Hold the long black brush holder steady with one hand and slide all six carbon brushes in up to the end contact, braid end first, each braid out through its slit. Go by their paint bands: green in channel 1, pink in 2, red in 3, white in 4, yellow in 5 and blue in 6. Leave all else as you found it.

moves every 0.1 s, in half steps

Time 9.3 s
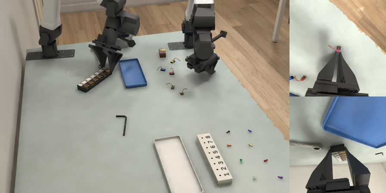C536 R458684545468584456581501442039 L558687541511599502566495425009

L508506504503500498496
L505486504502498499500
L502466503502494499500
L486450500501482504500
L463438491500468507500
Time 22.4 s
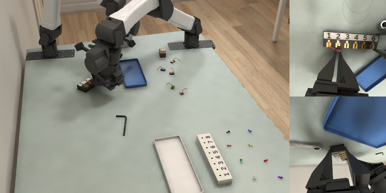C536 R458684545468584456581500441039 L447682521472595515564506577009

L524526496504496492500
L518534505506496491500
L506536513506498491500
L498534516504500492500
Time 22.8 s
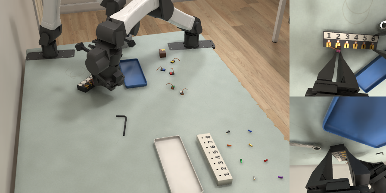C536 R458684545468584456581500441039 L447682520471594516563506577009

L498532516
L500532512
L500532512
hold
L504530509
L518528502
L528522496
L519514497500500493500
L506508501497500495500
L492508506495500496500
L488508508
L491508504495500496500
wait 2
L508504494
L520498487
L512492490493498497500
L499488496492498498500
L490488499492500498500
L487488502
hold
L489488498493500500500
hold
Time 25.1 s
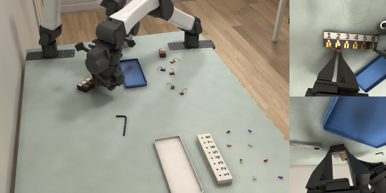C536 R458684545468584456581501441039 L447682520471594515563507577009

hold
L508488490494500499500
L521488484493498497500
L514488486
L503488491492498498500
L494488499493500500500
L487490502
hold
hold
L508490490
L522490486494498499500
L520500487496498498500
L512510492497496495500
L498512501498500497500
L490512507
L488512508498502497500
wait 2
L511512495499500496500
L525512491
L521516491500502493500
L511522495
L499522506
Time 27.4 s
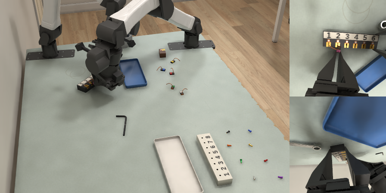C536 R458684545468584456581500441039 L448682520471594515563507577009

L492520510503502493500
L489520509
hold
L493518507
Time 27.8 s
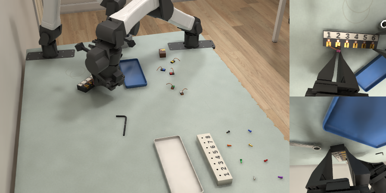C536 R458684545468584456581501441039 L447682521472595516563506577009

hold
L497520507
L512520497
L524520489501498494500
L521520484501496494500
L511522483499496496500
L497522495501498497500
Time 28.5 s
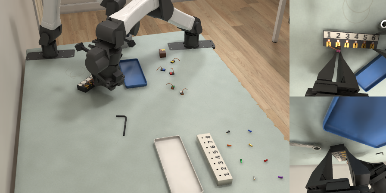C536 R458684545468584456581500441039 L448682520472595515563506577009

L486520504499502498500
L481520508
L483520507500502500500
L486520504
hold
L489520502
L504520495501500497500
L515522490
L511528495501500494500
L503532501
L491530508502502496500
L486528512
L487528509
hold
hold
L505526497501500497500
L517524489499500496500
L511522495
L501520502
L491518508499500498500
L486518512
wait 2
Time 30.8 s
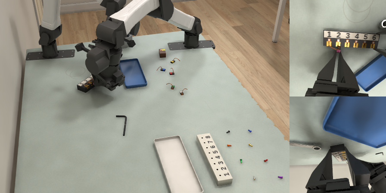C536 R458684545468584456581500441039 L448682520472595515563507577009

L507512500499500496500
L522506490
L522496483494500499500
L517490479491500501500
L514490481
L513492484
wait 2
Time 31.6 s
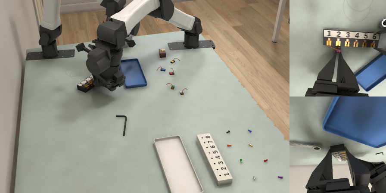C536 R458684545468584456581501441039 L449682519471595515563507577009

hold
hold
hold
L495502503499502498500
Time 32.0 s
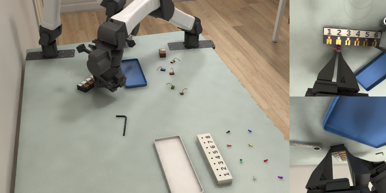C536 R458684545468584456581501441039 L449682518472595514563507577009

L485514517505502497500
L478516517506502498500
L474514512504500499500
L474518505503500501500
L477524498503498501500
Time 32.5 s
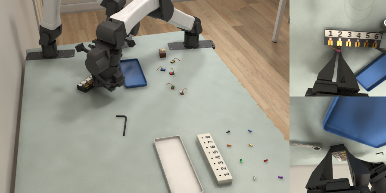C536 R458684545468584456581500441039 L447682519472595514564508577009

L478526495501498502500
L476524492499498503500
L476510497497496502500
L478494503497494502500
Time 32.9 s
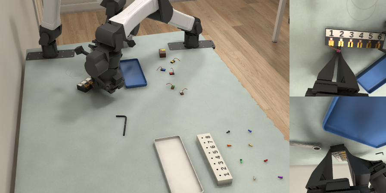C536 R458684545468584456581500441039 L447684518472595514563507578009

L479480509493490500500
L481474515491486497500
L483468521488484493500
L479460523487484492500
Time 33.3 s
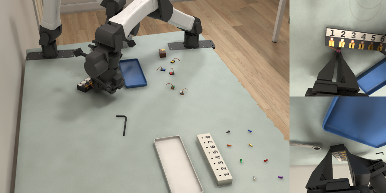C536 R458684545468584456581500441039 L447685519474596511559506580009

L478460524488486493500
L474464526491490497500
L469474525494492499500
L464482526
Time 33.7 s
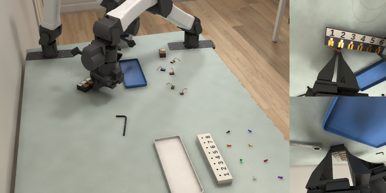C536 R458684545468584456581500441039 L447684519480598505555507583009

L464490529502500503500
L463496531505502504500
L464496533
L464496533
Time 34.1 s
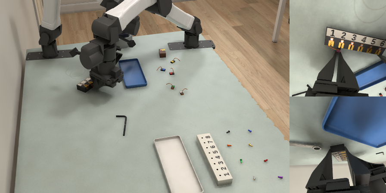C536 R458684545468584456581500441039 L447684519483598503553507585009

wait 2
L489496517507506507500
L511496505506508506500
L514500503509514511500
L512502504514520514500
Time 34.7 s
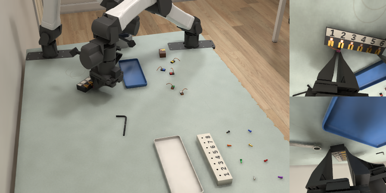C536 R458684545468584456581500441039 L447684519482598503553507584009

L511502505517524518500
L507500507518524520500
L505502504515522516500
L504504502514518514500
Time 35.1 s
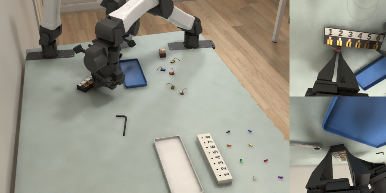C536 R458684545468584456581500441039 L449683519475596510560507580009

L504506502
hold
hold
hold
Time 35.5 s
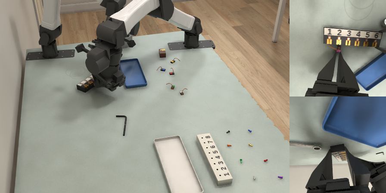C536 R458684545468584456581500441039 L449683519473595513563507577009

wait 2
L490508507
L482506512
L476506514504500502500
L474506515505500504500
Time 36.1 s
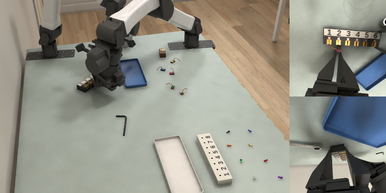C536 R458684545468584456581500441039 L448682519473595514564507577009

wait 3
L482518517507500503500
L483526518508502502500
L479526523509502503500
L477524527511502505500
L475524528
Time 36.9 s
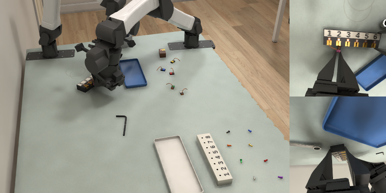C536 R458684545468584456581500441039 L447682520472595514563507577009

hold
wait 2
L472510523
L466506520510502508500
L461506514508500509500
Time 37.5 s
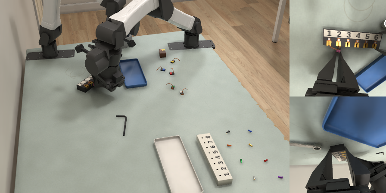C536 R458684545468584456581500441039 L447683520472595514563507577009

L458506506506500508500
L457508504504500509500
L456506503502500511500
L458496506498498511500
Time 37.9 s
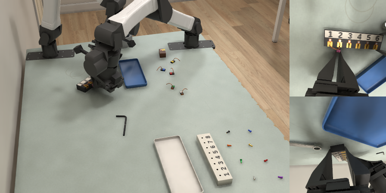C536 R458684545468584456580500441039 L446684520472595515563506578009

L461484509497496509500
L463478513492490506500
L468474516488486500500
L468472521486484497500
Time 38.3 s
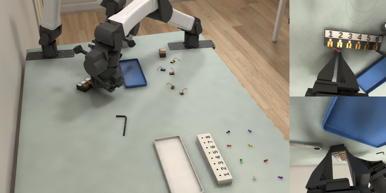C536 R458684545468584456580500441039 L446683520473595514561506579009

L468472524485484495500
L465474528488488496500
L462476530492492498500
L458482530
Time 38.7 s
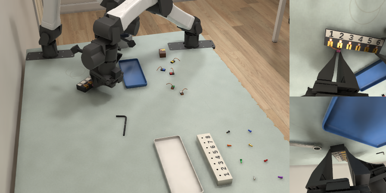C536 R457684546468584456580500441039 L446682520478597506556507583009

L455490530501498504500
L453500531503500505500
L455506534506502506500
L455508534506504506500
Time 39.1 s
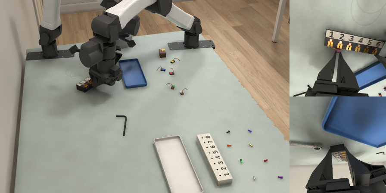C536 R457684546467584456580500440039 L446683521480598505554507584009

hold
hold
L458486537506504508500
L459472539504504509500
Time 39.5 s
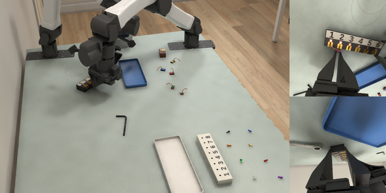C536 R457684546467584457580500440039 L445683521482598504553507584009

L458482528504506514500
L459494518507508517500
L455486523505508516500
L450472530502506513500
L450468533
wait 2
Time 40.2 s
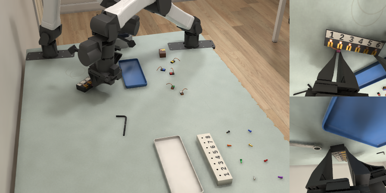C536 R457684546467584457580500440039 L445682521482598503553507585009

L459470529502510518500
L464472526
L462474525505510518500
L457478526505508518500
L454484525507508517500
L454490528508506516500
L453496531510506515500
L453500531
L453502534510508512500
hold
L454500535
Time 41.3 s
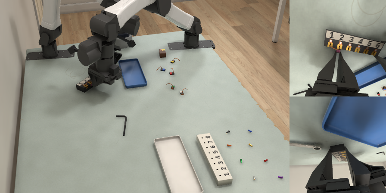C536 R457684546467584457580500440039 L445683521483598503553507585009

hold
L454500535
hold
L455502534
L465504528505506504500
L475508524502504496500
L475508524499504496500
L472508523499504496500
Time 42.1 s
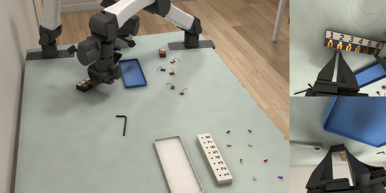C536 R457684546467584457580500440039 L445683521484599503553506584009

L470506527503504501500
L468506528507504503500
L469506530
L469506530
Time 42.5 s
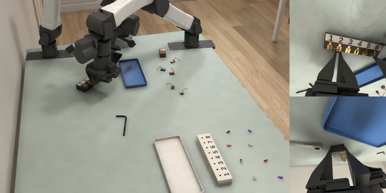C536 R457684546467584457580500440039 L444682522486599501554507584009

L469506530
L468506531
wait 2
L468506531509504506510
L468506531509504506508
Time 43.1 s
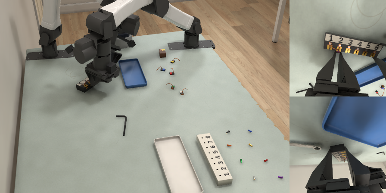C536 R457684546467584457580500440039 L443682522486599502554506584018

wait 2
L482496517506504506500
L504480499502504503500
L524466489499510503500
L539456484497518502500
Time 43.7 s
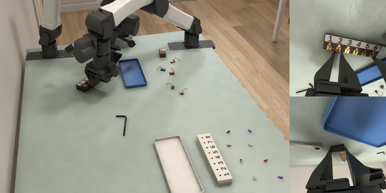C536 R457684546467584457580500440039 L444682522486599502554506584017

L564462477495536496500
L591480471495560489500
L620488464493588486500
L646490459491614482500
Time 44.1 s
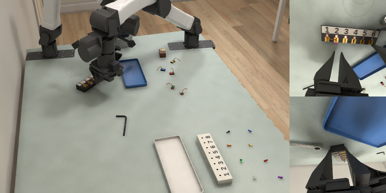C536 R457684546467584457580501440039 L451677518487599501566508575017

L665504456488638479500
L678510457488656474500
L679502459483668475500
L669482463477674479500
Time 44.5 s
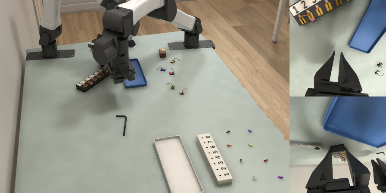C536 R457684546467584457580501440039 L471677512494600499595506532017

L655476489476678482500
L640472530479682483500
L624468562480682487500
L617476586483680489500
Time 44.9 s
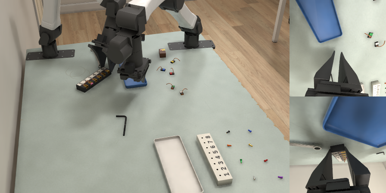C536 R457684546467584457580501441039 L491677516502600500593498464017

L610494602488670489500
L602514608494658487500
L590526596497636485500
L575530578497610488500
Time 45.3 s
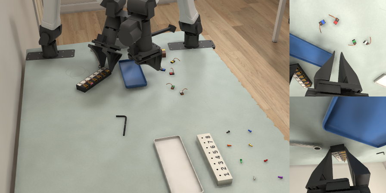C536 R457684546467584457580501441039 L507677535507600498551495414017

L553524551496584493500
L534518526493558497500
L516510506
L507506496
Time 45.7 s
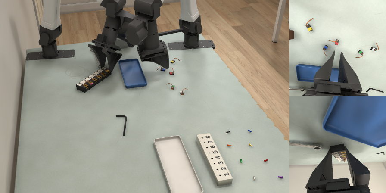C536 R457684546467584457580501441039 L514680543509600497522495403017

L502502492493514500500
hold
hold
L498512494497506499500
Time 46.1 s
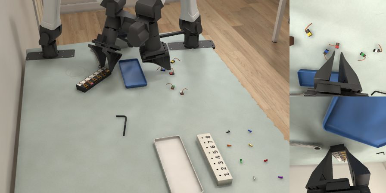C536 R457684546467584457580501441039 L514681542509600496518495402017

L498528497
L501542502501506497500
L507550507
L513552508503504493500
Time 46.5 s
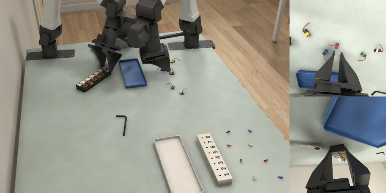C536 R457684546467584457580501441039 L514683542509600496517494402017

L516546506503502493500
L514536503501500494500
L512526500
L511518498501500497500
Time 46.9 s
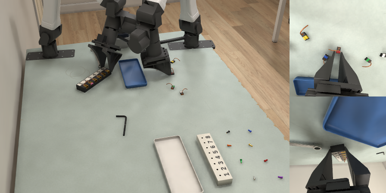C536 R457684546467584457580501441039 L516688543510599497517495402017

hold
L509514499
hold
L507514500501500497493
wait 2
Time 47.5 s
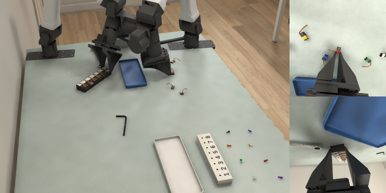C536 R457684546467584457580501441039 L516688543510599497517495402010

L508514502502500496496
hold
L508514502502500496496
L507510500
L506492498501500497500
L505472497499500498500
L505456497
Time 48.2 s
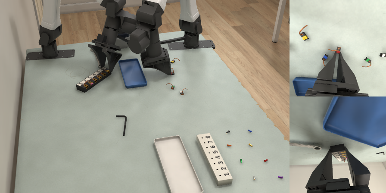C536 R457684546467584457580501441039 L516687543511599497517495402009

L502444496498498501500
L493434493498490504500
L486434490500478507500
L477444479506456508500
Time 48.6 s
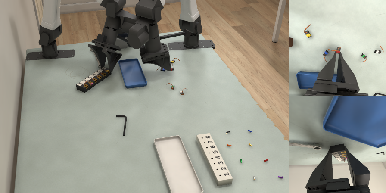C536 R457684546467584457580501441039 L515681542510599497519495402009

L468458466510432508500
L446468447513404508500
L423482431518378510500
L399492430519356511500
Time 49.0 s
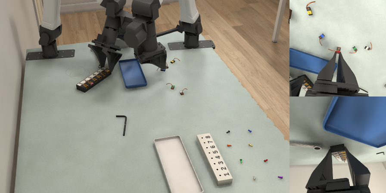C536 R457684546467584456580501441039 L510676534505600499545497411009

L382494437520340513500
L374496451524336511500
L400498475524364508500
L432502499
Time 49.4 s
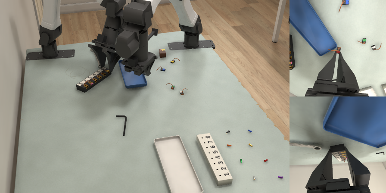C536 R457684546467584456580501441039 L493676522495600504590506457009

L464502514522436500500
hold
hold
hold
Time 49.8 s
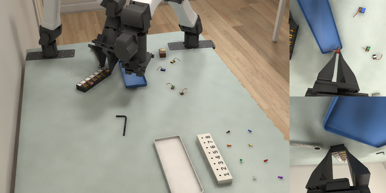C536 R457684546467584456580501441039 L490675524494599509596508474009

hold
hold
L486502493512468500500
L468498480517442501500
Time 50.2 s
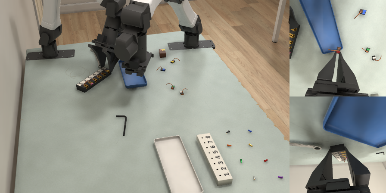C536 R457684546467584456581501441039 L490675524494599510597508479009

L437496455521410503500
L405496436522386507500
L368506434523370513500
L339514448527362518500
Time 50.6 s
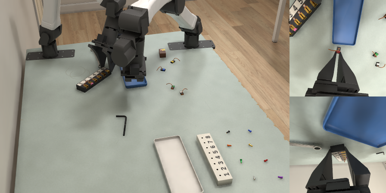C536 R457684546467584456581501441039 L478674514485598508597514518009

L336514488532366520500
L345508523534376518500
L358508546530398516500
L382512561528422513500
